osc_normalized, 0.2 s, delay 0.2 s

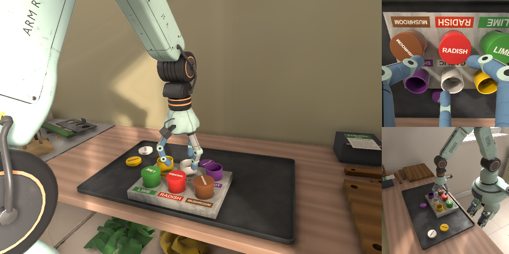R 405 -39 952, 1 0 -100, 49 87 0, 70, tips 0 -43 146, 37 22 146, -37 21 146. Base. Camera -128 -295 1267, 86 37 -35, 38 -92 -5

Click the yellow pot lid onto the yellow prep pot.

[0.107, 0.284, -0.035, 0.000, 0.000, 0.000, 0.02, 0.000, 0.000, 0.000, 0.000, 0.000, 0.000, 0.003, -0.001, 0.006, 0.000, 0.000, 0.000]
